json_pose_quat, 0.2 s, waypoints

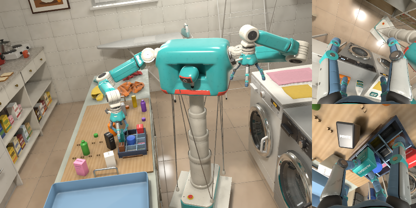R 451 -351 133, 8 3 -100, -37 93 0, 26, tips 0 -19 123, 86 0 117, 0 21 123, -84 0 118. L 328 323 422, 0 0 -100, 0 -100 0, 126, tips 0 73 123, 73 0 123, 0 -73 123, -73 0 123. Base. Camera 1609 353 996, -82 -33 -47, -31 94 -12
{"right": {"position": [0.451, -0.351, 0.133], "rotation": [0.043, -0.187, 0.981, 0.009], "gripper": 0.026, "thumb": [0.000, -0.019, 0.123], "index": [0.086, 0.000, 0.117], "middle": [0.000, 0.021, 0.123], "ring": [-0.084, 0.000, 0.118]}, "left": {"position": [0.328, 0.323, 0.422], "rotation": [0.000, 1.000, 0.000, -0.001], "gripper": 0.126, "thumb": [0.000, 0.073, 0.123], "index": [0.073, 0.000, 0.123], "middle": [0.000, -0.073, 0.123], "ring": [-0.073, 0.000, 0.123]}, "base": [0.000, 0.000, 0.000]}

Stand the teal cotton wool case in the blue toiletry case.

{"right": {"rotation": [0.045, -0.187, 0.981, 0.009], "gripper": 0.012, "thumb": [0.000, -0.006, 0.116], "middle": [0.000, 0.001, 0.113], "ring": [-0.086, 0.000, 0.117]}}
